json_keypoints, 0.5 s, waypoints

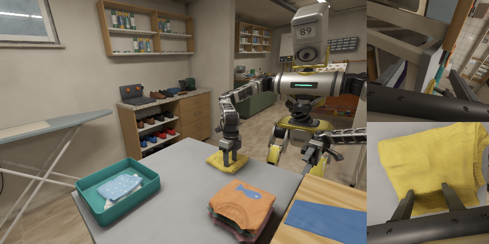R 563 -167 24, 0 0 -100, -100 6 0, 56. L 396 94 11, 93 -15 -34, 34 0 94, 91. Base. Camera 1188 172 460, -67 -67 -31, -69 72 -7
{"right": {"points": [563.7, -166.8, 144.0, 601.1, -169.4, 23.9, 525.5, -164.8, 24.1]}, "left": {"points": [284.2, 111.4, 51.0, 414.6, 93.9, 62.8, 377.1, 93.7, -41.2]}, "base": [0.0, 0.0, 0.000]}

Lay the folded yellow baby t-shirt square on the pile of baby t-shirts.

{"right": {"points": [548.5, -99.2, 143.1, 585.8, -101.1, 23.0, 510.2, -97.9, 23.3]}, "left": {"points": [284.2, 111.4, 50.9, 414.7, 93.9, 62.6, 377.2, 93.7, -41.3]}, "base": [-0.1, 0.0, 0.000]}
